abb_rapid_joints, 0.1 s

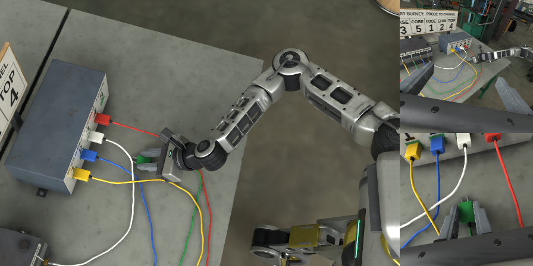R joints 70 39 -91 102 -157 62 79, 573 -141 16, 75 3 -66, 4 -100 0, 24. L joints 8 59 65 131 -56 93 1, 266 298 373, 63 -70 -33, -74 -67 1, 110. Torso joints 392. Camera 460 249 1108, -1 -42 -91, -97 -23 11
T_ROB_R: MoveAbsJ [70.1,39.1,-91.5,101.9,-156.9,62.3,79.0], vmax, fine, tool0;
T_ROB_R: g_MoveTo 23.6;
T_ROB_L: MoveAbsJ [8.3,59.2,65.4,131.1,-55.6,92.9,1.1], vmax, fine, tool0;
T_ROB_L: g_MoveTo 110.0;
Set_torso [392.1];

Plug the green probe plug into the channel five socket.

T_ROB_R: MoveAbsJ [70.6,40.0,-91.1,104.0,-156.3,63.6,78.9], vmax, fine, tool0;
T_ROB_R: g_MoveTo 0.0;
T_ROB_L: MoveAbsJ [8.3,59.1,65.5,131.2,-55.6,92.9,1.1], vmax, fine, tool0;
